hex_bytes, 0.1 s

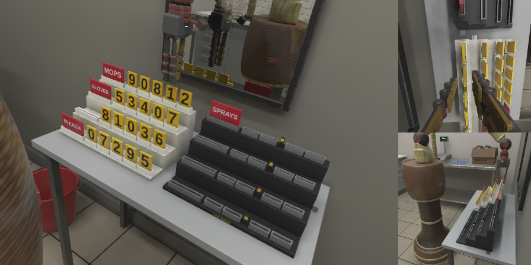R -44 270 840, -1 100 1, -51 0 -86, 30. Base. Camera 1272, 7 49 87, 99 -13 0

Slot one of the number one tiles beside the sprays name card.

7FF7FE84E800800800C5A800800800
